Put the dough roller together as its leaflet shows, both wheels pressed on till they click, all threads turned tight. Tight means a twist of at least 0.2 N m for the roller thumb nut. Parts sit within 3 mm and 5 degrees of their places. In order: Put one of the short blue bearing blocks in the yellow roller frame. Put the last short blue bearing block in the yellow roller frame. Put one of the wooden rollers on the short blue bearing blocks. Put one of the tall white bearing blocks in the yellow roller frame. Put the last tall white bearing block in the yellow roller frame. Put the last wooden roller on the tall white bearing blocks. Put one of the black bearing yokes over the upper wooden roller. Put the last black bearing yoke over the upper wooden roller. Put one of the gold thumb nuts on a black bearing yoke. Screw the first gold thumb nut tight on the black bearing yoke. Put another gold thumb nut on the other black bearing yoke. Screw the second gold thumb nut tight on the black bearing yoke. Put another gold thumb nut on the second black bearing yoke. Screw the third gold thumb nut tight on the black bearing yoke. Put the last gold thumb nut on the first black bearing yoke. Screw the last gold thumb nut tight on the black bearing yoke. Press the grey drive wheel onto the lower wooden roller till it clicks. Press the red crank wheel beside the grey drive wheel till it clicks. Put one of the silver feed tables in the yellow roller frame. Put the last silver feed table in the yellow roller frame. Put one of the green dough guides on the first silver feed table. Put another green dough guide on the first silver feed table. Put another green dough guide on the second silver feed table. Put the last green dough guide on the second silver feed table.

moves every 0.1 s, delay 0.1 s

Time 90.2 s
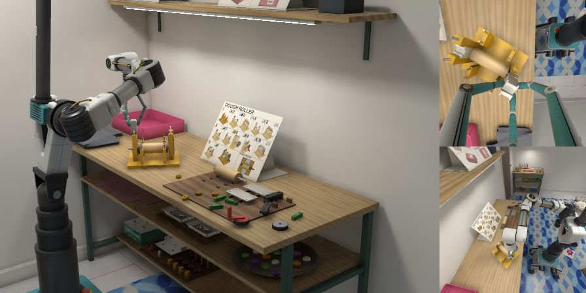C517 R395669884499600501400499490026t500473700i513508700m486508700e429596798

R499502499
R499502499
R499503500
R499503500
R499503500
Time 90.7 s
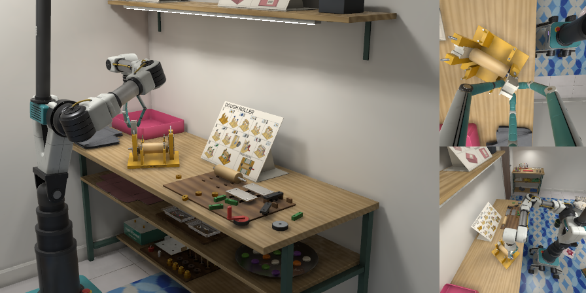C517 R395670884499600502400499490026t500473700i513508700m486508700e430597797

hold
R499502500
hold
hold
hold
R499507499
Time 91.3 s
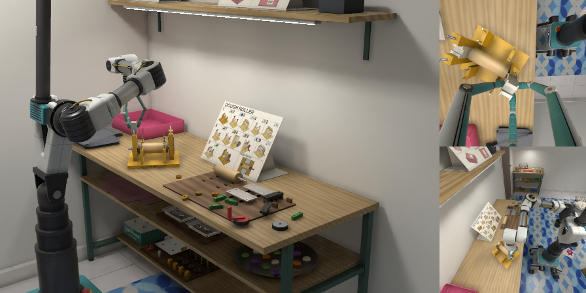C517 R395671884499600502400499490026t500473700i513508700m486508700e430597798

R499514499
R499525499e503511502
R499533500e504515502
R499538500e504518503
R499539500e504519503
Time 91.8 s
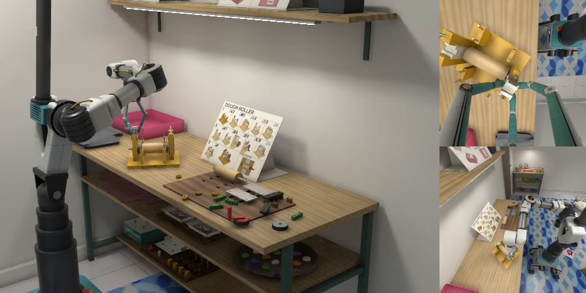C517 R395679884499600502400499490026t500473700i513508700m486508700e431600798

R499531500
R499523499
R499513500
hold
hold
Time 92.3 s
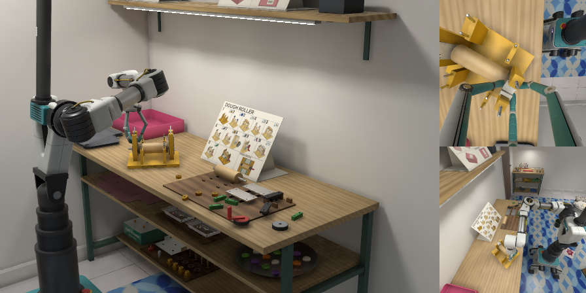C517 R396689884499600502400499490026t500473700i513508700m486508700e432605799

hold
Rt500490501i501499499m501500498
hold
Rt500490502i501499499m500500499
Rt500490501m500499500
R499500499t500490501i500498500m499498501
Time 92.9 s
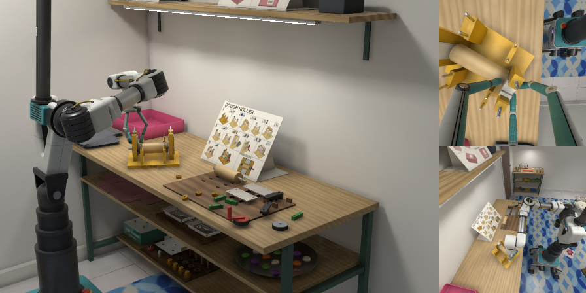C517 R395690884499600502400499490033t500463701i514508699m487509699e432606799

Rt500491500m500497501
Rt500492500i499497501m501496501
Rt500493499i498496501
Rt500493499m502497500
Rt500493499
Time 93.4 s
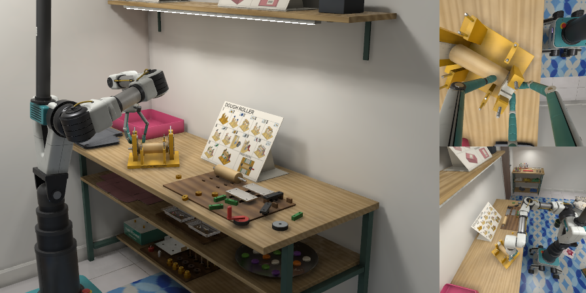C517 R395689884499600502400499490041t500449702i513507700m486507700e432606799

hold
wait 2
R499500500
R497498500
R497492499
R498481499500499500500
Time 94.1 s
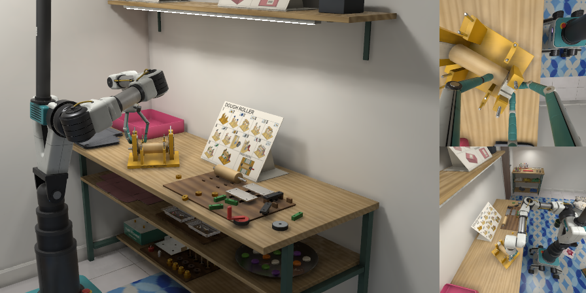C517 R395689884499600502400499490045t500442701i513506700m487506700e432606799

R499463499t500494499i502503499m499503499
R502448498500498500500i502505499m498505499e498477494
R512442492500496500500t500496499m498504499e502472488
R523446483500495500500i500501500m499500500
R540464473500493500500i500498500m500498500
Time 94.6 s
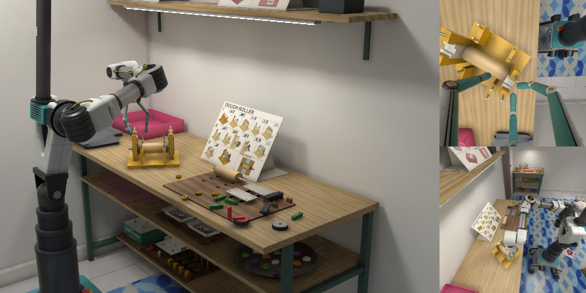C517 R396676884499600502401499488052t500437700i514510699m486510699e432599797

R555483464500492500500m501498500
R565501457499491500500e545506453
R570512454499490500500e545510449
R571517452499489500500e542511447
R571520452499488499500
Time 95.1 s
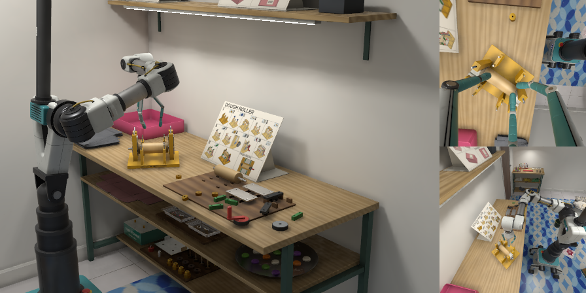C517 R417668870499600502403499478050t500437700i514508699m487508699e446597781

R571520452499488499500
R571520453499488499500
R571520453499488499500e527518448
R571520453499488499500e523517449
R571520453499488499500e520518449
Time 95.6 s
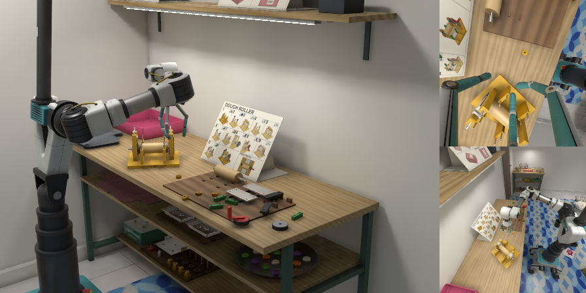C517 R446676852499600501408499462050t500437700i514508699m487508699e460603760

R571521452499488499500e517519452
R572521452499489499500e514519454
R572520452500489499500e511516456
R572519453500490499500e509517462
R570520454500491499500e507517467
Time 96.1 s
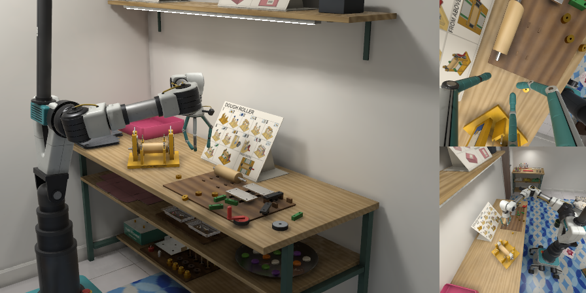C517 R474684833499600501415499448050t500437700i514508699m487508699e467610741

R565519457499493499500e505516473
R556517463500494499500e503513477
R539517473
R524519483
R511515492
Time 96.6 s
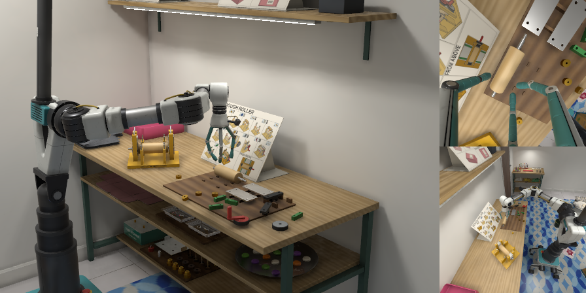C517 R499692817499600501420500440050t500437700i514508699m487508699e469615729

R504509497
hold
hold
R498500500
R498500500
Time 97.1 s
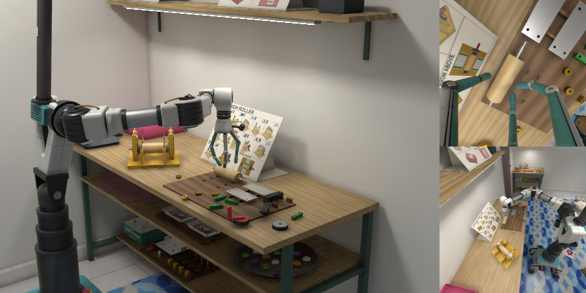C517 R502696815500600501421500439050t500437700i514508699m487508699e469617728

hold
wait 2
R499505501499499500500
R499511501499497499500
R499521501
R499528500
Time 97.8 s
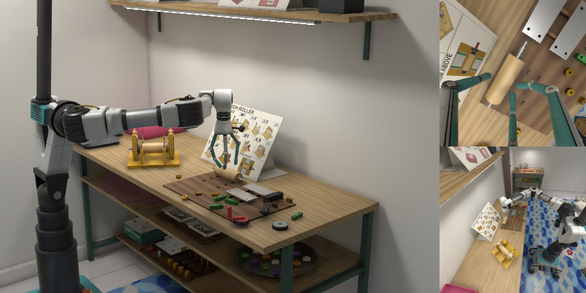C517 R502698815500600500422500438050t500437700i514508699m487508699e469618729

R499531500500499500500
R499529500
R500520501e500507503
R500513502e500504505
R501505502
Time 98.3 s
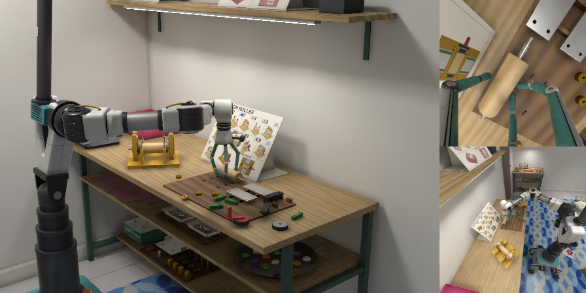C517 R503709815500600500422500437050t500437700i514508699m487508699e470623730

R500502502
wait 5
R499499501i499499500
hold
Ri498498500
hold
Ri498497500m499499501
Ri498496500
Ri498496499
Rt500511500i499498499m501498500
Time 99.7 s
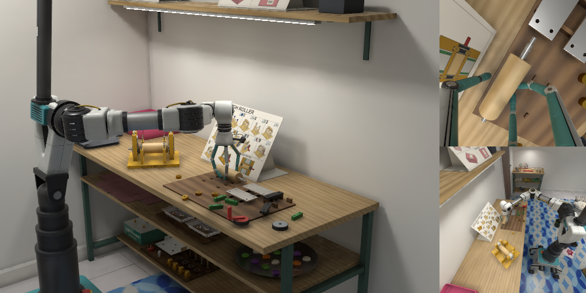C517 R503710816500600500422500437050t500437700i513508700m486508700e470623731

Rt500514500i500499498
Rt500514500m501499499
Rt500511499i501499498m501499498
Rt500509500i501498499
Rt500513499i500497500m501499498
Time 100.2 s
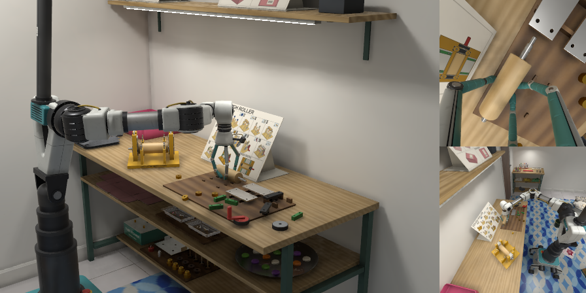C517 R503710816500600500422500437041t500451700i514508699m487508700e470623731

Rt500514499i500496501
Rt500514499i498494502m501497500
Rt500514498i498492501m501495501
hold
hold
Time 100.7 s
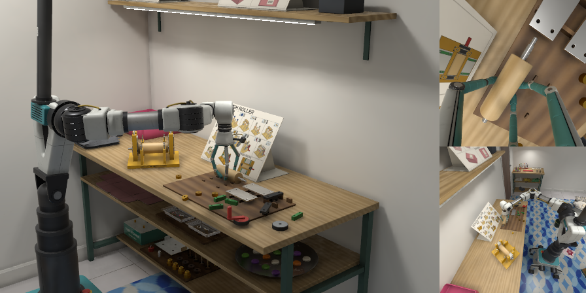C517 R503710816500600500422500437039t500455700i514509701m487509699e470623731

hold
R498495500
R498490500
R498481500
R498473500t500503500i501498498m500497499
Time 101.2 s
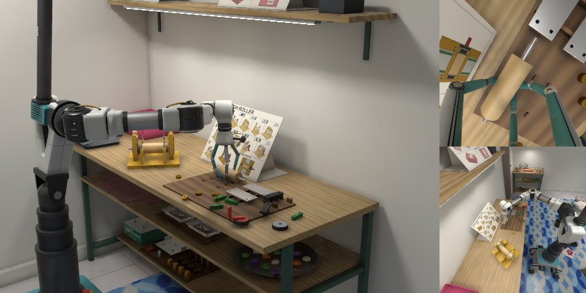C517 R503709816500600499422499437039t500455700i514510702m487510700e470623731

R498471500t500505500i503499498m500495498
R498473499t500507499i505498498m499493497
R499480500t500511499i504496498m499492497
Rt500513499i500493498m500490498
Rt500514498i496490497m501489498
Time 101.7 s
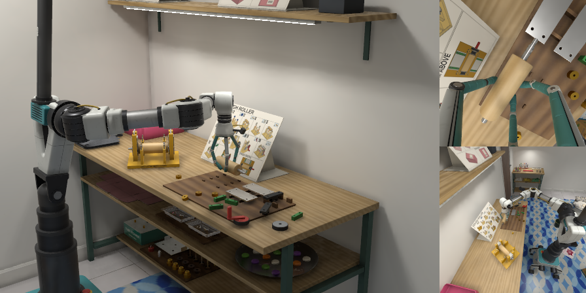C517 R503700816500600500422500437042t500455700i518511700m486509699e469619730

hold
hold
R497491501
R494485503500501499500t500505499i495496501m503499501
R484479512500505499500t500508499i496496502m505499502
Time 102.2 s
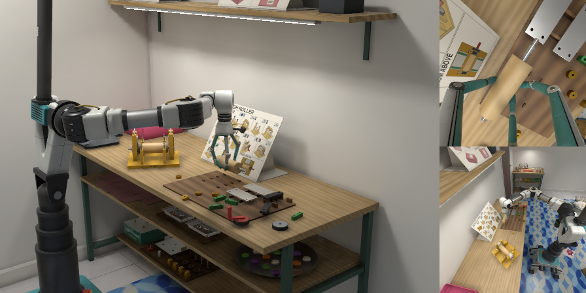C517 R503699816500600500422500437042t500455700i516510699m485508699e469619730

R473477522500510500500t500511498e498489516
R459475536500518500500t500514498i493492498m506496499e496486525
R448474545500526500500i492490497m505493497e494483533
R441473551500533500500i494488497m501491498e492483541
R438472553500538500500e489480544
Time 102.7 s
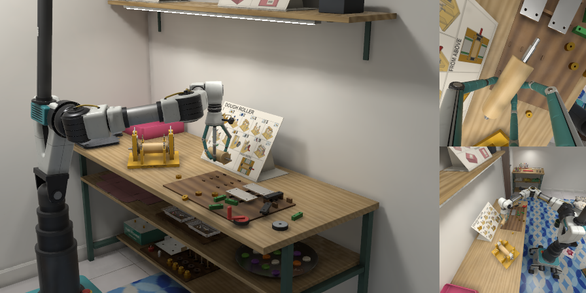C517 R491690827500600499411500454040t500456699i515511702m488511701e468614737

R437472553500542500500
R437472553500545500500
R437472553500547500500e480480550
R438472553500549500500e476478551
R438473553500550500500
